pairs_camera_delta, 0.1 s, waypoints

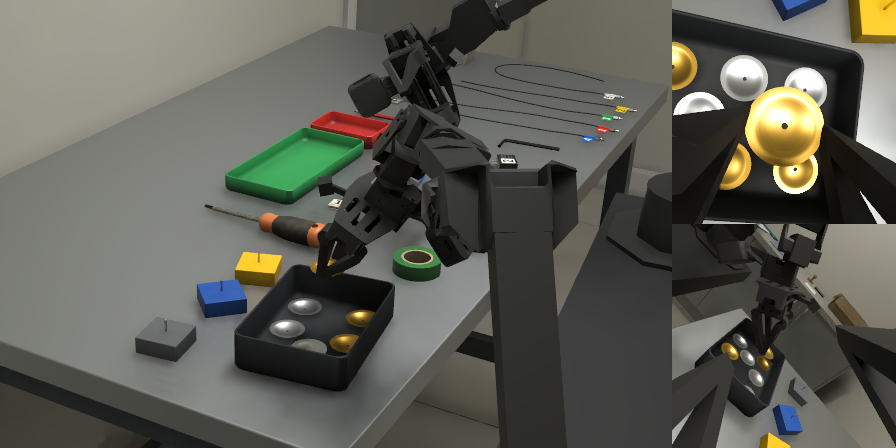R 95 -142 1384, -22 50 -84, -47 -81 -36, 56. L -2 43 1247, -44 68 59, 42 -43 80, 38. Camera 660, 3 -90 -43

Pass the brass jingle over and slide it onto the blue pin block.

R: position x=-50 y=+7 z=-19 rotation rx=+4.3 ry=-20.8 rz=+30.5 | L: position x=-19 y=-41 z=-8 rotation rx=+15.3 ry=-4.9 rz=-9.5 grip=-9
